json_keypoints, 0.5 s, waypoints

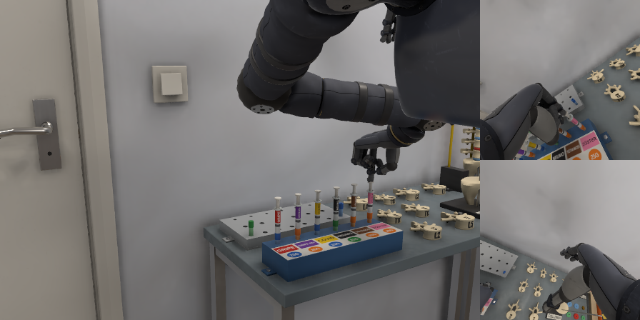R 527 -205 439, 0 0 -100, 100 0 0, 96, tips 15 -12 123, 21 106 124, 4 106 125, -13 107 122, -28 104 102. L 455 -94 126, 25 3 -97, -95 -16 -25, 0, tips 21 -44 80, 17 -51 126, 6 -43 75, -10 -40 66, -22 -38 60. Camera -328 466 367, 93 -30 -21, -31 -95 -2
{"right": {"points": [526.6, -205.0, 558.6, 468.8, -204.9, 438.5, 584.8, -205.0, 438.7], "thumb": [14.9, -12.0, 123.1], "index": [21.1, 105.6, 124.2], "middle": [3.9, 106.3, 125.3], "ring": [-12.6, 106.7, 121.6], "little": [-28.1, 104.4, 102.2]}, "left": {"points": [424.5, -96.9, 242.3, 445.3, -95.5, 123.7, 464.4, -92.2, 128.8], "thumb": [20.9, -44.2, 80.2], "index": [16.9, -51.4, 125.6], "middle": [6.5, -43.3, 74.8], "ring": [-10.1, -40.2, 66.4], "little": [-22.0, -38.5, 59.8]}}

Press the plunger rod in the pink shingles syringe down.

{"right": {"points": [529.6, -205.5, 557.7, 471.5, -205.4, 437.7, 587.5, -205.4, 437.7]}, "left": {"points": [428.4, -89.3, 259.8, 446.0, -86.5, 140.7, 465.2, -83.3, 145.3], "thumb": [20.6, -44.0, 80.1], "index": [17.3, -45.9, 124.2], "middle": [6.1, -43.2, 75.1], "ring": [-10.1, -40.2, 66.8], "little": [-22.1, -38.5, 59.9]}}
